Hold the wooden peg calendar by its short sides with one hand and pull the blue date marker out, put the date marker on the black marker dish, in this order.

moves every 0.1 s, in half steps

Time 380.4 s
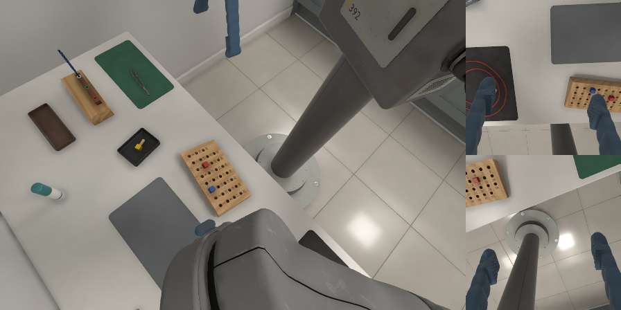C568 R495595361500600500449500586124e480541443 L503604247500600500449500586124e582556225

R500500500500500500460
R501504492500500500460 L501506508500508504500
R502512480500500500460 L504518519497520508500
R505520462 L508528531497532512500
R505528446500498502460 L509536539496540514500
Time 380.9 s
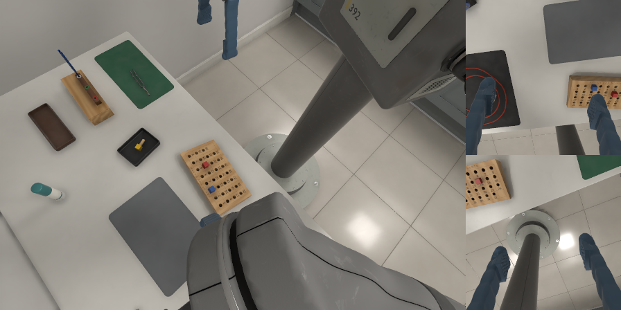C568 R496597358500600500449500586084e480542440 L503607250496600499458499591124e583558225

R506536432498498502460 L511540544496546516500
R506542420498498504460 L511542544496548518500
R507548412498498504460 L511542546496548518500
R507550408498498504460 L509542543496546518500
R509552406498498504467 L511542546498548518500
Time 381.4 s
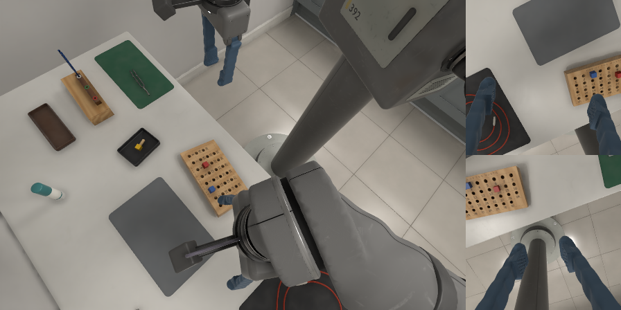C568 R497606342498600499447499585044e477545425 L505615259484599499490500599124e588566223

R509554406 L509542545498548518500
R507554406496498503500e500538413 L511542544498548518500
R507556408e504540416 L509544543496546518500
R507556408496498503500e508540416 L509544543496546518500
R507556408e512538417 L509544543496548518500
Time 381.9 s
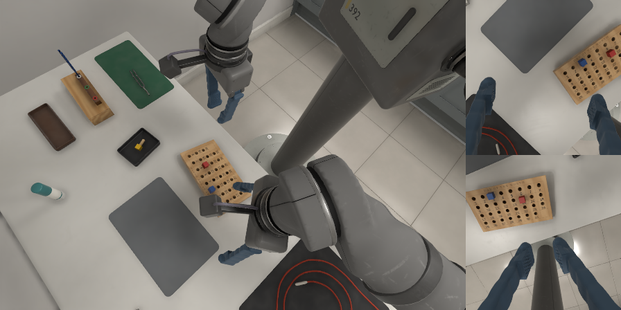C568 R498617323496600498446500584027e478552407 L507624268473596503522503597124e594574222

R505558410498498504500 L509546543496548518500
R505560410498498504500 L509546543496548518500
R505562412496498503500 L509548541496548518500
R504562414496498503500 L507546541498548518500
R502564418496498503500 L507548539498548520500
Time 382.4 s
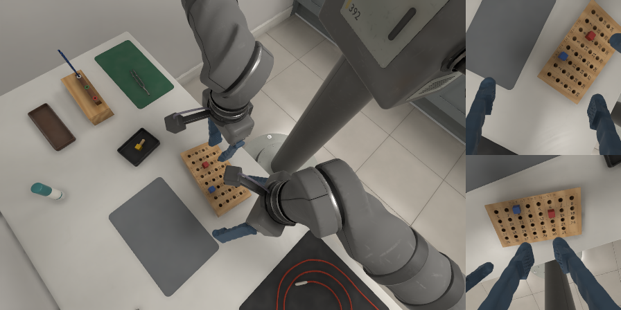C568 R499629306495600497445500584027e482559390 L509633276464593511552510585124e600581222

R501564424 L506550537498546520500
R498560433498498504500 L506552537496546518500
R497558445498498504500e523542457 L504552535496546518500
R495550459 L502552531496546518500
R495546471 L501550524496544518500
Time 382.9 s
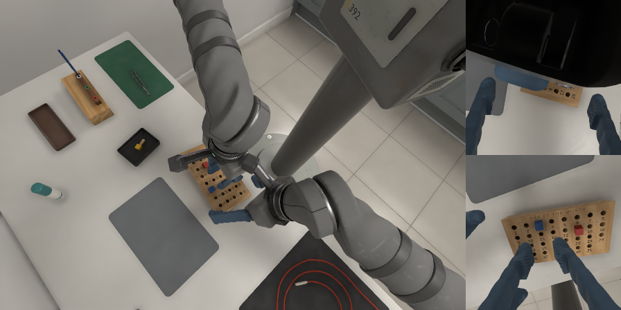C568 R499640294493600496445499583027e488567379 L509643283458588522575520563124e606587223

R494532483498500502500 L500540516496534514500
R497520492 L499526508
hold
hold
hold
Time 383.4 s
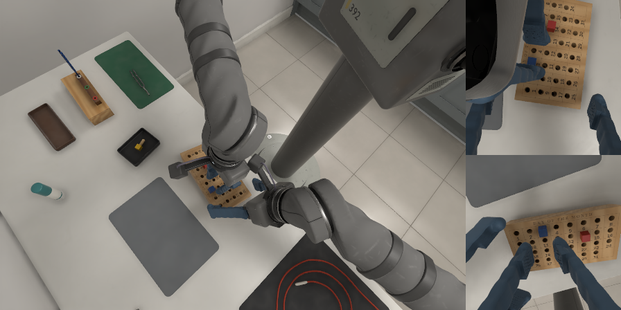C568 R498644292492600495444500583027e489569377 L509648284457586525581525554124e608589223

hold
R498510500 L498520504
R494520497 L495540507
R492528497 L493560509
R493530495 L493566509
R495526495 L495560509
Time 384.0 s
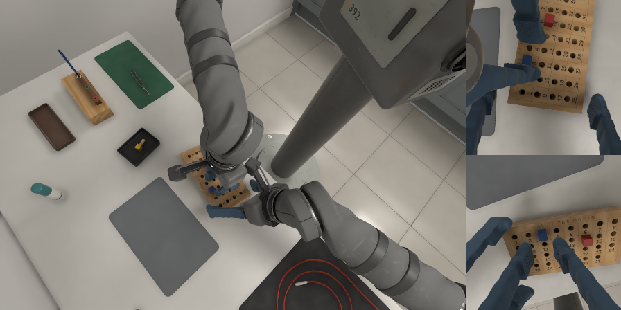C568 R498647292492600495445500583027e489572377 L508655285457587525581524554124e607593225

R494522497 L495546507
L498530504
R498508500
hold
L500502500500500500460
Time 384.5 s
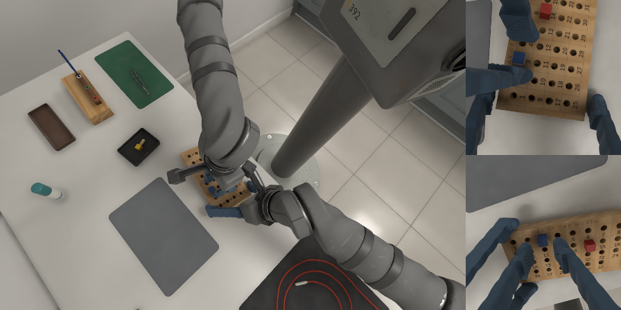C568 R497650291492600495445500583027e489573376 L508661286457586525581524554124e606596226

L500500500500500500460
L500500500500500500460
hold
L500500500500500500460
L500500500500500500490
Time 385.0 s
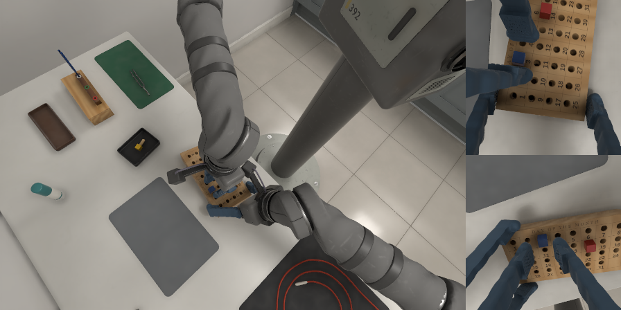C568 R497650291492600495444500583027e489573376 L508661286457587526581524554117e606596226

L500500500500500500490
L500504500500500500490
L500510500
hold
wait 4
R496514498
